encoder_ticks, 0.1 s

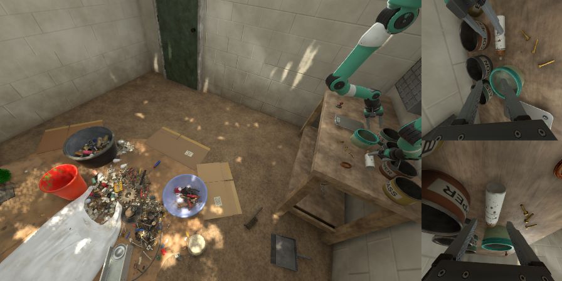R joints 4 -11 68 42 -42 -78, 255 -110 958, 40 42 -82, -72 70 0, 68. L joints -21 -18 104 14 -50 63, 281 42 1080, 49 -39 -78, -56 54 -63, 42. Torso joints 618. Base. Camera -983 -438 1716, 21 64 -74, 97 -24 7
2097,1928,2825,2528,1575,1155,68,1804,1846,3236,2206,1482,2770,42,618,0,0,2048

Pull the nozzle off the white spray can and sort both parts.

2097,1930,2820,2530,1577,1152,68,1804,1847,3233,2206,1485,2770,42,618,0,0,2048
